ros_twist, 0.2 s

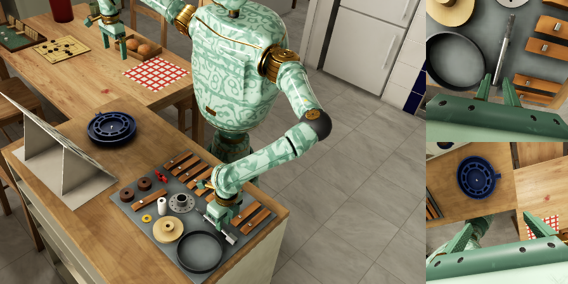R 352 -342 306, 0 0 -100, 0 -100 0, 110. L 489 407 59, 1 0 -100, -100 -1 -1, 26. Base. Camera 1035 870 1033, -54 -52 -66, -71 70 4

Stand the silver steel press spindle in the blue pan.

right_twist: {linear: {x: 0.000, y: 0.000, z: 0.000}, angular: {x: 0.00, y: 0.00, z: 0.00}}
right_gripper: {position: 0.110}
left_twist: {linear: {x: 0.002, y: -0.008, z: -0.071}, angular: {x: -0.02, y: 0.04, z: 0.00}}
left_gripper: {position: 0.026}
cmd_vel: {linear: {x: 0.000, y: 0.000}, angular: {z: 0.00}}
